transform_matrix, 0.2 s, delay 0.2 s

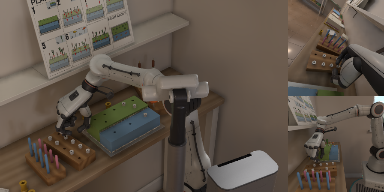R 507 292 74, -1 3 -100, -1 100 3, 8, tips 25 45 155, 25 88 157, 9 62 105, -14 57 94, -30 56 85. Base. Camera -924 669 1292, 74 -35 -58, -43 -90 0
matrix: -1.000 -0.011 -0.010 0.507 -0.012 1.000 0.025 0.292 0.010 0.026 -1.000 0.074; gripper: 0.008; thumb: 0.025 0.045 0.155; index: 0.025 0.088 0.157; middle: 0.009 0.062 0.105; ring: -0.014 0.057 0.094; little: -0.030 0.056 0.085
base: 0.000 0.000 0.000

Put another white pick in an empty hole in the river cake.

matrix: -1.000 -0.011 -0.007 0.504 -0.012 0.999 0.036 0.309 0.006 0.036 -0.999 0.057; thumb: 0.025 0.046 0.155; middle: 0.009 0.063 0.104; ring: -0.014 0.057 0.093; little: -0.030 0.055 0.084
